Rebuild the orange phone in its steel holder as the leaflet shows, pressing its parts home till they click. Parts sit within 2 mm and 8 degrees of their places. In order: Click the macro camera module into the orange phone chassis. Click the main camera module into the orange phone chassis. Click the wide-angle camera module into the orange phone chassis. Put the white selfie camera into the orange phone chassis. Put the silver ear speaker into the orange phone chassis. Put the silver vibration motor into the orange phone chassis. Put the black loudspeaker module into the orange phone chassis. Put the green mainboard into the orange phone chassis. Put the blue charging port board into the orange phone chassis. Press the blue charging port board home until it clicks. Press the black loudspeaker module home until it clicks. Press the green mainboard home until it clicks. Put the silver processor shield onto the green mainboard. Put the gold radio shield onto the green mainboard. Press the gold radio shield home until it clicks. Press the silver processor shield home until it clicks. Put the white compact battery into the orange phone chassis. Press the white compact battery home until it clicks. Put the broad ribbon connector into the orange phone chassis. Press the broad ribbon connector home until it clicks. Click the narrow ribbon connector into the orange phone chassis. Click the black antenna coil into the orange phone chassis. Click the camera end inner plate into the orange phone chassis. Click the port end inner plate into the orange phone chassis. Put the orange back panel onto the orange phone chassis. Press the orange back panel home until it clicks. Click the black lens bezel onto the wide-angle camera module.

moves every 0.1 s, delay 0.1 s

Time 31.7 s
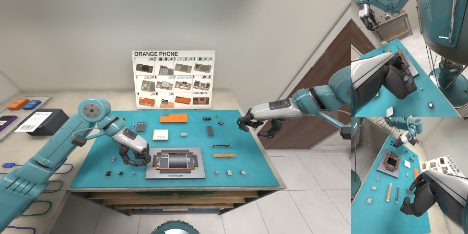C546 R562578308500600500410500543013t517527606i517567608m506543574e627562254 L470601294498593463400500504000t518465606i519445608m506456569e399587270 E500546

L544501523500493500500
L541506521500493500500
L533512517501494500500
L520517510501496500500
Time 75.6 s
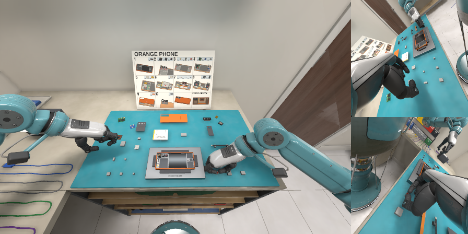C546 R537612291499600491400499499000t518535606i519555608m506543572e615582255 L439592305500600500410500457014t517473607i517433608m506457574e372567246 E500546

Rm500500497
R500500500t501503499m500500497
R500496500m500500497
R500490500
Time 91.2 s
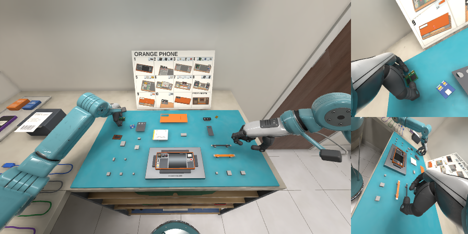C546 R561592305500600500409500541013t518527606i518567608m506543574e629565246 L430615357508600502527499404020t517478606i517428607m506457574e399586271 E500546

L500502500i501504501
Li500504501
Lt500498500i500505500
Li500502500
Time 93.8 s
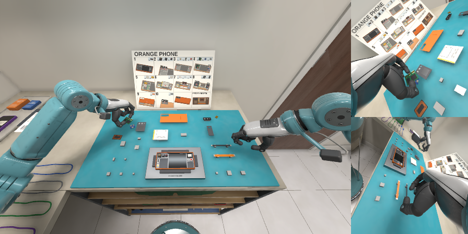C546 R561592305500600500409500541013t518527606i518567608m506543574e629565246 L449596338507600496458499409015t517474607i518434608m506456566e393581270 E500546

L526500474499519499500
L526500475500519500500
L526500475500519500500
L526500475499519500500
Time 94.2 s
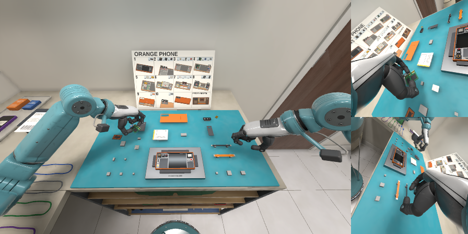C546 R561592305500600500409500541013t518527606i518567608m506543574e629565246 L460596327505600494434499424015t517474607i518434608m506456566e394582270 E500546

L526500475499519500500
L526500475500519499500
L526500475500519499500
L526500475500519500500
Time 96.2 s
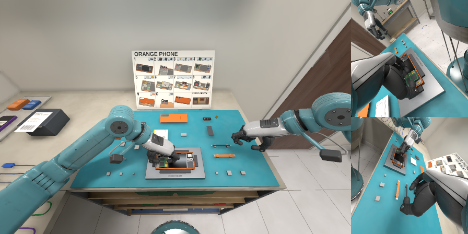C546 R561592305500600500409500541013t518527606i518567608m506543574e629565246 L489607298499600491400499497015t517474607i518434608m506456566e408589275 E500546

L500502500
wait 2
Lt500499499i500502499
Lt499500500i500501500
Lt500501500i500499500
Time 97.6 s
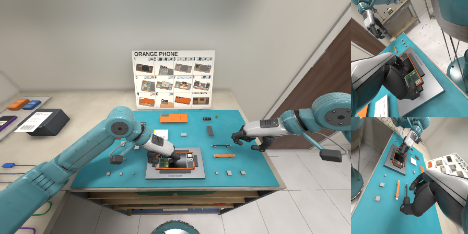C546 R561592305500600500409500541013t518527606i518567608m506543574e629565246 L489608298499600491400499497020t517478607i517429608m506457572e408590275 E500546

L500500500501500500500t500495500i501506500m500500503
L500500500502500500500
L500500499502500500500
L500499499502500499500t500497500i500506500
L500499500502500499500i500506500
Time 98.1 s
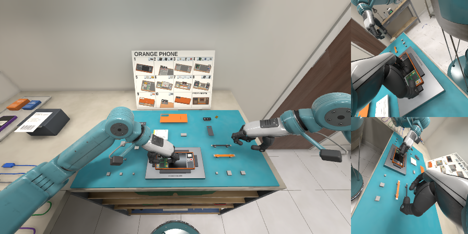C546 R561592305500600500409500541013t518527606i518567608m506543574e629565246 L489608298499600493400499497013t517473607i518434608m506457574e408590275 E500546

L500500500502500500500t500498500
L500500500502500500500t501497499i501506499
L500499500502500500500t501496499i501506499
Li501506500
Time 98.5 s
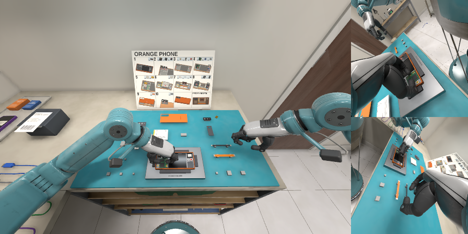C546 R561592305500600500409500541013t518527606i518567608m506543574e629565246 L489608298500600496400500497007t517471607i518440608m506457574e407590274 E500546

L499500500502500500500t500496500i501505500
Lt500497500i501505500
L500500500502500500500t499496500
L500501501t500496500i500502500
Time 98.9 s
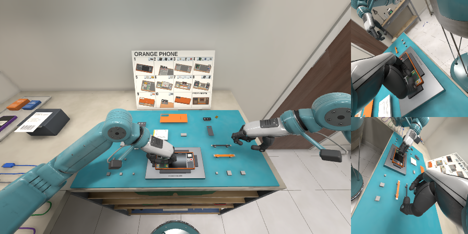C546 R561592305500600500409500541013t518527606i518567608m506543574e629565246 L489608298500600499400500497000t518466606i519447608m506457574e407590274 E500546

L500503500t500496500
L500505500t500496500
L500504500t500496500
L499503500500500500500t500496500
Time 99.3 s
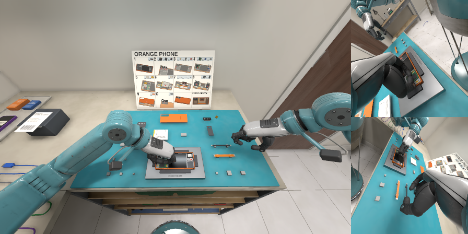C546 R561592305500600500409500541013t518527606i518567608m506543574e629565246 L489608298500600500400500497000t518462606i520449608m506457574e407590273 E500546

Lt500496500
L500503500500504500500t500499499i500502499m500500499
L500503500500508500500t500498498i500503498m500500497
hold
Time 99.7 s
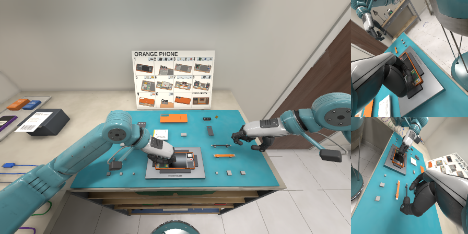C546 R561592305500600500409500541013t518527606i518567608m506543574e629565246 L489608298500600500400500499000t517460606i519448608m506457574e407590273 E500546

Lm500500497
L500501500m500500497
L500499500m500500497
L500496500m500500497
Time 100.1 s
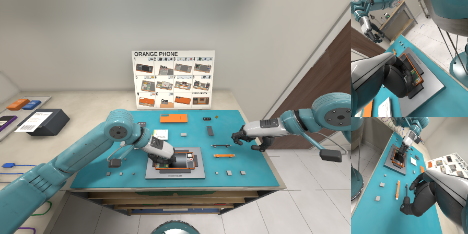C546 R561592305500600500409500541013t518527606i518567608m506543574e629565246 L490609298500600500400500504000t517460606i519449607m506457570e407590274 E500546

L500492500t501498499m500500497
L500488500500501500500
L500487500m500499498
L500491500
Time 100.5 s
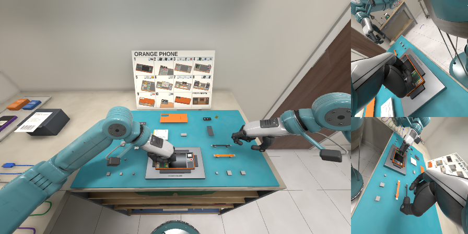C546 R561592305500600500409500541013t518527606i518567608m506543574e629565246 L489606298500600500400500505000t518460606i519449607m506456567e407588275 E500546

hold
hold
Lt500499500i500502500m500500501
L499499501
L496493505500505500500t500502500i500497500m500500502
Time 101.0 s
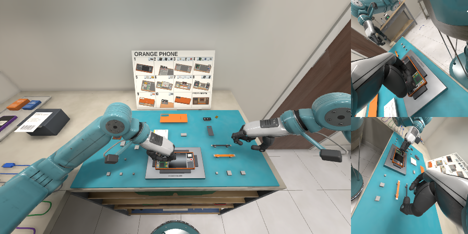C546 R561592305500600500409500541013t518527606i518567608m506543574e629565246 L489603298500600500400500505000t518461606i519449607m506456566e408588277 E500546

L490487511500511500500t500508501i499489500m500501505
L482489520500515500500t500512500i498483500m500500504
L475495528499517500500t500512501m500499504
L472500531499518501500t500508501m500500502
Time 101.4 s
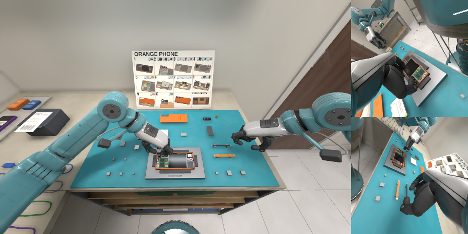C546 R561592305500600500409500541013t518527606i518567608m506543574e629565246 L484599304500600500402500521008t518469606i518437608m506456571e407584280 E500546

L472500532500519501500t499504500m500501503
L472500532500519501500i500499500
L472500531500518501500e504480515
L473501531500518501500e502474517
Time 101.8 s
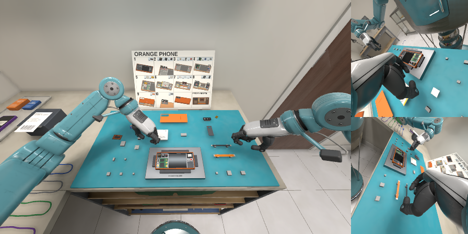C546 R561592305500600500409500541013t518527606i518567608m506543574e629565246 L472599318500600499412500547016t517475607i517432608m506457574e407577285 E500546

L472501532500519501500e502468519
L472500532500519501500e506467519
L472500532501518501500e511467519
L473501531501518501500e517468518
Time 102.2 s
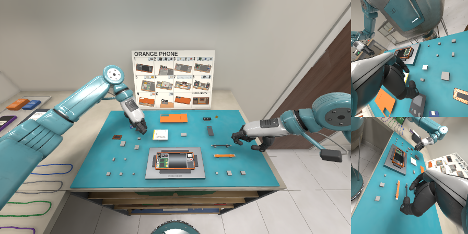C546 R561591305500600500409500541013t518527606i518567608m506543574e629565246 L459600333499600498430500572016t517475606i517432608m506457574e410562294 E500546

L473504531501518501500e524469518
L478513526500518501500e531476516
L483522520501517501500e536487513
L489525513501513501500
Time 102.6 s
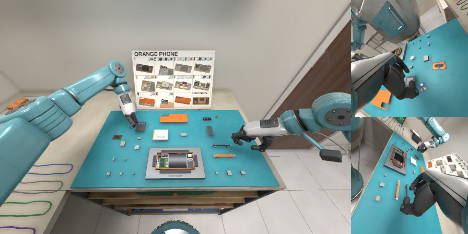C546 R561592305500600500409500541013t518527606i518567608m506543574e629565246 L450603343498600498448500585016t517475606i517432608m506457574e419553300 E500546

L494523507501509501500
R500500500 L498515502501505501500
L499506501
L500502501500501501500
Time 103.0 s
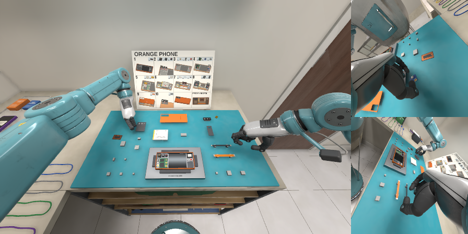C546 R561592305500600500409500541013t518527606i518567608m506543574e629565246 L447611345498600500458499591016t517475606i517432608m506457574e430553302 E500546

hold
L501500500
hold
hold
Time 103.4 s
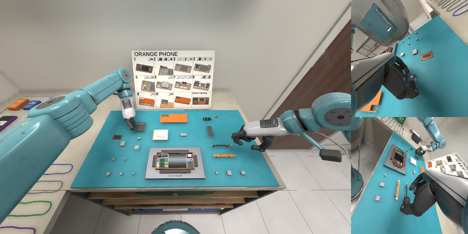C546 R561592305500600500409500541013t518527606i518567608m506543574e629565246 L447611346497600499459499591016t517475606i517432608m506457574e432553303 E500546

L501505499
L501510498
L500511499
L499509500
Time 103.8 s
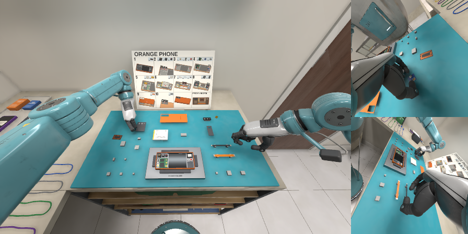C546 R561592305500600500409500541013t518527606i518567608m506543574e629565246 L447613345497600499459499591016t517475606i517432608m506457574e431554302 E500546

L500505500501500500500
hold
hold
Lt501497500i500502501
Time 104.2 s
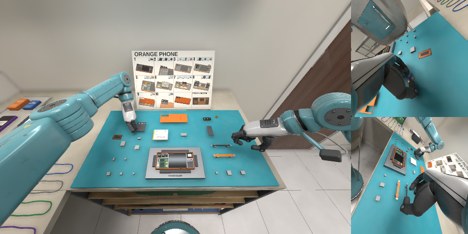C546 R561592305500600500409500541013t518527606i518567608m506543574e629565246 L448615345497600500459499591016t517475606i517432607m506457574e431555302 E500546

Lt501495500i500504501
hold
Li500504501
Lt500498500i500505501
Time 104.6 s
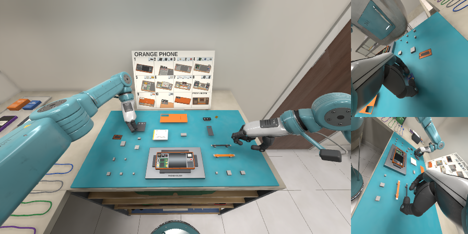C546 R561592305500600500409500541013t518527606i518567608m506543574e629565246 L448615345497600500459499591010t518471606i517434607m506457574e431555302 E500546

hold
Lt500498500i501505500
L499503501t500498500i501505500
Li500503500
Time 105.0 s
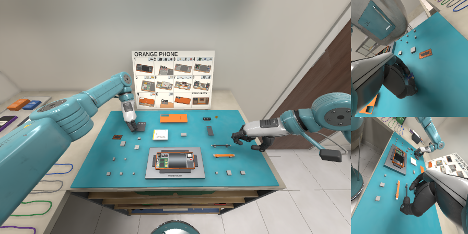C546 R561592305500600500409500541013t518527606i518567608m506543574e629565246 L448615345497600500459499591007t518469607i518437608m506457574e431555302 E500546

Lt500500499i500502499m500500499
Lt500499498i500503498m500500497
Lt501498499i501504499
Lm500500497
Lt500498499m500500497
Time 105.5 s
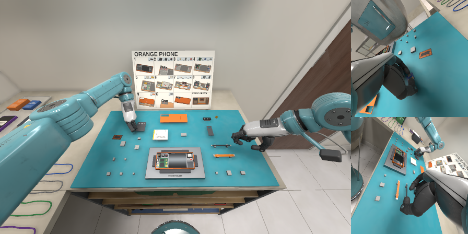C546 R561592305500600500409500541013t518527606i518567608m506543574e629565246 L448615345497600500459499591007t518469606i518437607m507457571e431555302 E500546

Lm500500497
L498502501m500500497
L498498501
L499492501500499500500
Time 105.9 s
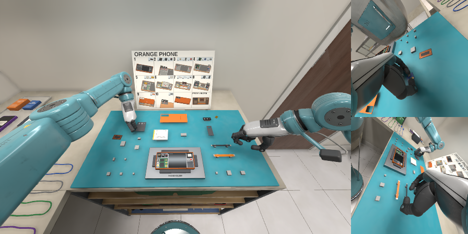C546 R561592305500600500409500541013t518527606i518567608m506543574e629565246 L447614345497600500458499591007t518469606i518437608m507457568e431555302 E500546

L500481500500496500500
L502471499500493500500
L507464494500488500500m500499499
L516463488500483500500e464493492
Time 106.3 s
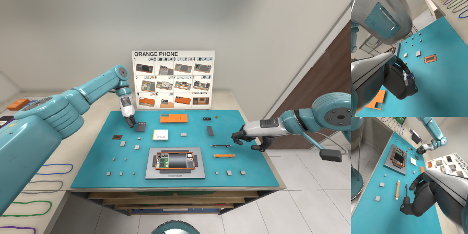C546 R561592305500600500409500541013t518527606i518567608m506543574e629565246 L449603344497600500449499586007t518469606i518437608m507456567e422552301 E500546

L528475479500481500500
L538489471499481499500
L543498468499481499500
L544500467499481499500
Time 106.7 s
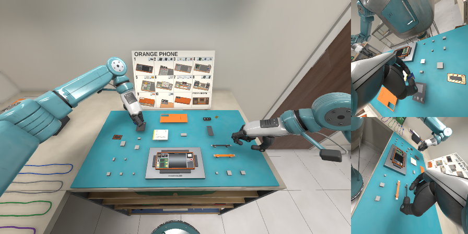C546 R561592305500600500409500541013t518527606i518567608m506543574e629565246 L461597335497600500430498572008t518469606i518437608m507456566e412553298 E500546

L545501467499481499500e488510492
L545501467499481498500
L545500467499481498500
L545500467499481499500
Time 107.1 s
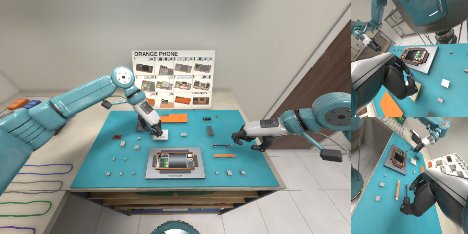C546 R561591305500600500409500541013t518527606i518567608m506543574e629565246 L479596321497600499413498550008t518469606i518437608m507456566e407557294 E500546

L545501467500482499500
L545501468500482499500
L545501467500481499500
L543502468500481499500
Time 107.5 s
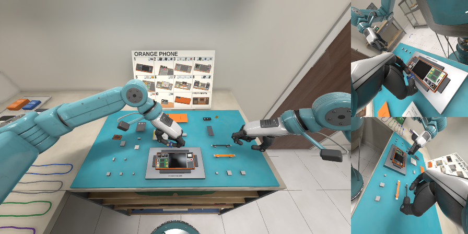C546 R561591305500600500409500541013t518527606i518567608m506543574e629565246 L498596308498600498403498525008t518469606i518437608m507456566e409560295 E500546

L537509472500483499500e519505506
L530517478499485499500e517509503
L519522486499488499500
L510521492500492499500
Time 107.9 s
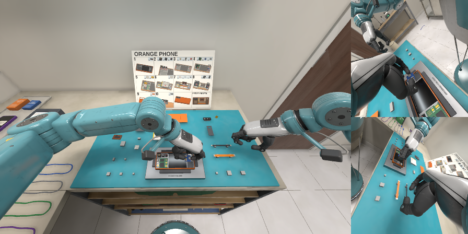C546 R561591305500600500409500541013t518527606i518567608m506543574e629565246 L513602296499600497400499500008t518469606i518437608m507456566e418564297 E500546

L504514497
hold
hold
hold
L499503501500499500500
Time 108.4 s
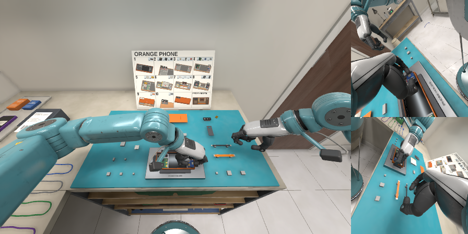C546 R561591305500600500409500541013t518527606i518567608m506543574e629565246 L514606296499600498400499497008t518469606i518437608m507456566e419566296 E500546

L499506501
L500505501500499500500
hold
L500500500
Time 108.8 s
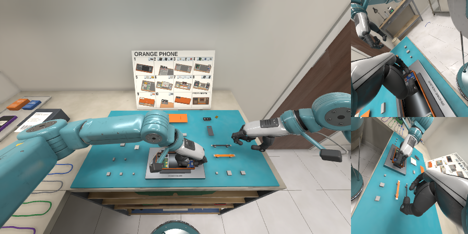C546 R561591305500600500409500541013t518527606i518567608m506543574e629565246 L514608296500600497400499495008t518469606i518438608m507456566e418567295 E500546

hold
Lt500499500i500503499
Li500501500
Lt500501500i500499500
Lt500501500i500498500
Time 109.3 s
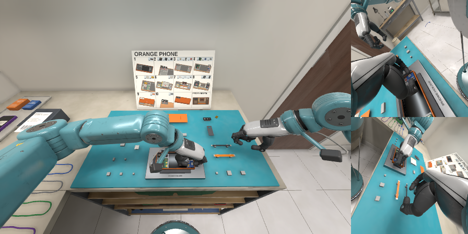C546 R561591305500600500409500541013t518527606i518567608m506543574e629565246 L514608296500600498400499495008t518469607i518438608m507456566e418567295 E500546

Lt500503500i500497500
Lt500503500i500497500
Li500497500
Li500497500
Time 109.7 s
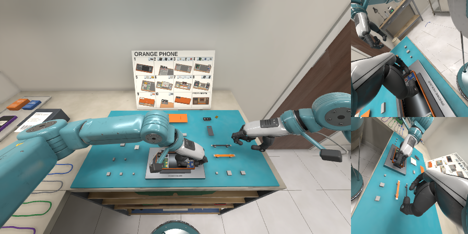C546 R561591305500600500409500541013t518527606i518567608m506543574e629565246 L514608296499600498400499495013t518473607i518434608m507456566e418567295 E500546

Li500499500
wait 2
L500493500
L500485500
L500482500m500501503
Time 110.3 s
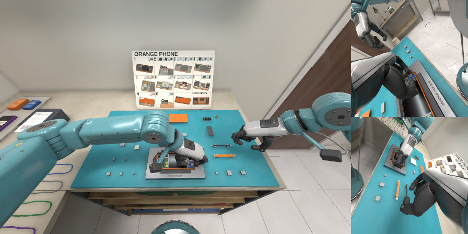C546 R561591305500600500409500541013t518527606i518567608m506543574e629565246 L514607296499600498400499495013t518473607i518433608m507456566e418567296 E500546

L500485500i499500500m500501505
L500491500m500500506
Lm500500505
L500499500
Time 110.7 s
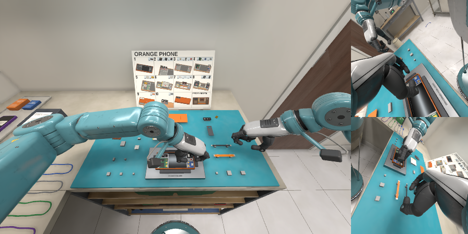C546 R561591305500600500409500541013t518527606i518567608m506543574e629565246 L514600296499600498400499495013t518473607i517433608m507457571e419563297 E500546

hold
Li500499500
Lt513493502i500492503m499500506
Lt534478500i500466509m498490531
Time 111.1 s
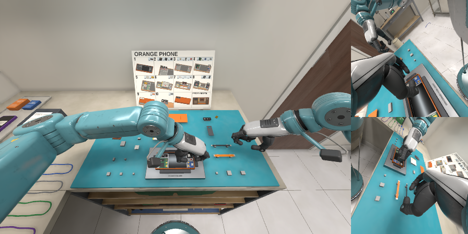C546 R561591305500600500409500541013t518527606i518567608m506543574e629565246 L514600296499600498400499495013t518473607i517433608m507457574e419563297 E500546

Lt546459490i502443503m497447551
Lt537446476i506435486m498403531
Lt511443466i508460485m500400498
Lt491458473i508483488
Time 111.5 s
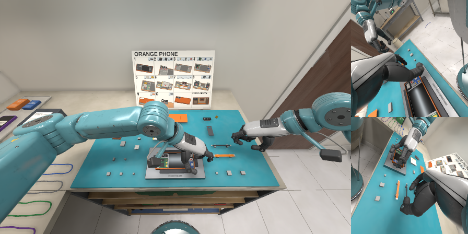C546 R561591305500600500409500541013t518527606i518567608m506543574e629565246 L514600296499600498400499495028t564438601i519379613m503412626e419563297 E500546

Lt490477484i505494494m501485490
Lt494495498i499506506m500507505
Lt498514509i491536523m499545520
Lt489530514i490572527m500587500
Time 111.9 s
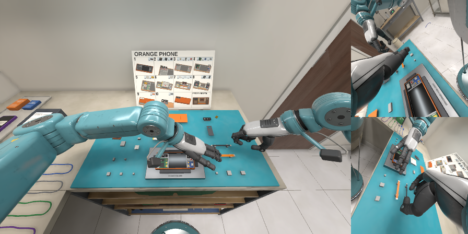C546 R561591305500600500409500541013t518527606i518567608m506543574e629565246 L514600296499600498400499495023t559398575i525363604m504358612e419563297 E500546

Lt477542509i495581516m502592464
Lt468544497i500561501m502561454
Lt474533494i501526497
Lt486518495
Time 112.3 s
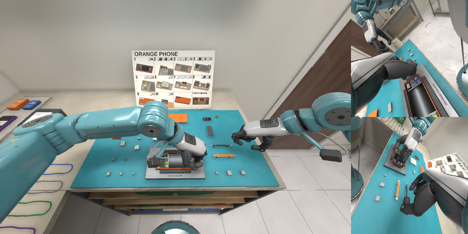C546 R561591305500600500409500541013t518527606i518567608m506543574e629565246 L514600296500600498400499495000t533443585i517448626m506455584e419563297 E500546

Lm501501494
L500501500t497503498i500504499m501500495
L500505500501500500500i500504499
L500510501502500500500m500500498
